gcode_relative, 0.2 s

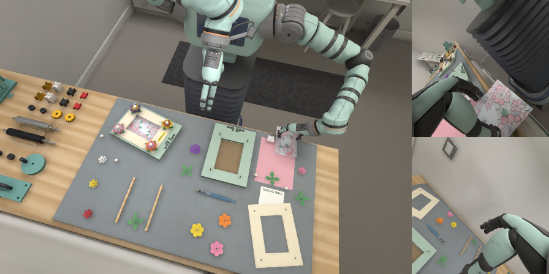R 476 53 415, 0 0 -100, 100 0 0, 81, tips 13 -10 103, 18 89 104, 3 90 105. L 311 367 37, 0 -1 -100, 0 100 -1, 60, tips 12 -3 104, 17 -76 105, 3 -76 105. Base. Camera 866 120 911, -46 -9 -88, -25 97 4

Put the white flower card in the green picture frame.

T2 G91 G1 X-1.7 Y0.1 Z-0.6 A0.0 B0.0 C0.0 S80.6
T2 M100 (thumb) -0.1 11.2 -1.9
T2 M100 (index) 0.1 -10.1 -1.8
T2 M100 (middle) 0.0 -10.8 -0.8
